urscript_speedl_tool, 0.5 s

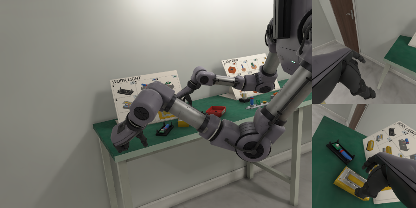R 106 420 1329, -1 100 0, -98 -1 19, 59, tips 15 10 125, 24 85 126, 5 83 126, -11 40 66, -27 37 59. L -124 350 784, 12 86 50, 99 -5 -16, 58, tips 15 3 124, 25 -95 126, 5 -44 74, -11 -40 66, -27 -38 59. Base. Camera 493, -3 27 96, 99 10 0

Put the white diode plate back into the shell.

speedl(in_tool([0.002, -0.001, 0.043, 0.00, 0.00, 0.00]), a=5) # right
rq_move(136) # right
set_thumb([0.000, 0.011, 0.000]) # right
set_index([-0.001, -0.012, 0.000]) # right
set_middle([0.000, -0.015, 0.000]) # right
set_ring([0.000, 0.000, 0.000]) # right
set_little([0.000, 0.000, 0.000]) # right
speedl(in_tool([0.000, 0.000, 0.000, 0.00, 0.00, 0.00]), a=5) # left
rq_move(101) # left
set_thumb([0.000, 0.000, 0.000]) # left
set_index([0.000, 0.000, 0.000]) # left
set_middle([0.000, 0.000, 0.000]) # left
set_ring([0.000, 0.000, 0.000]) # left
set_little([0.000, 0.000, 0.000]) # left
set_base([0.000, 0.000, 0.000])
